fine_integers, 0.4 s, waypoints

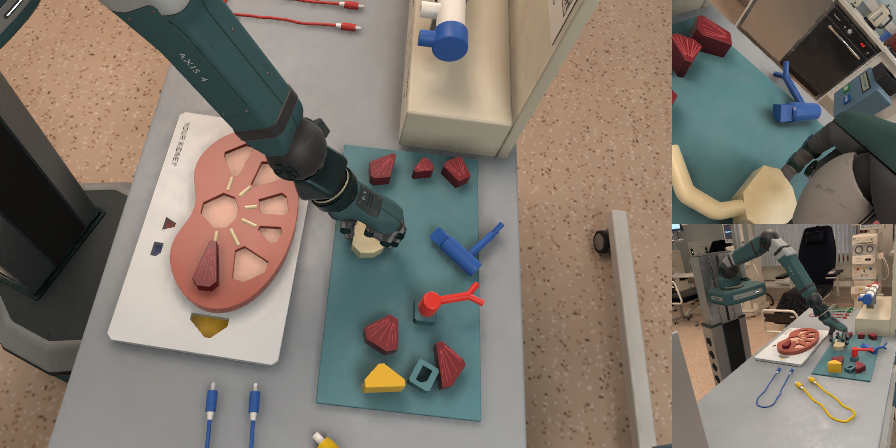R 704 115 880, 1 -3 -100, 98 20 0, 31, tips 15 16 124, 15 78 125, 6 45 63. Camera 779 -253 1664, -15 42 -90, 90 44 5
70379,11486,88047,19722,24107,-294,3076,1475,1585,12406,1481,7808,12517,648,4515,6309

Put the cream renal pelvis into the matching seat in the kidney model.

70357,11599,87941,14794,25061,-1859,1543,1465,2370,12312,1591,7038,12444,650,4521,6304
